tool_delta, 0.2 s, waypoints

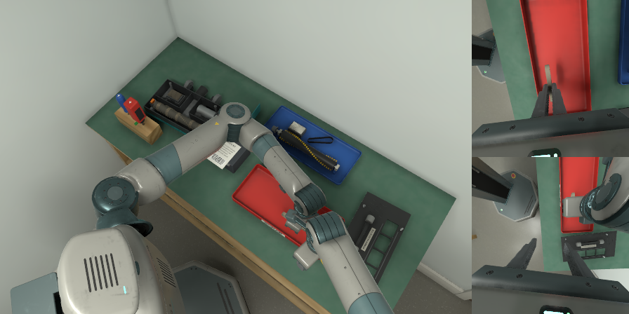R 138 1032 200, 0 100 0, 76 0 65, 72. L 123 1213 345, -5 100 4, 60 0 80, 9. Base. Camera 1297, -6 89 44, 100 7 0

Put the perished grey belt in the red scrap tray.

R500500500500500500500 L498500525500500500491 B500500500
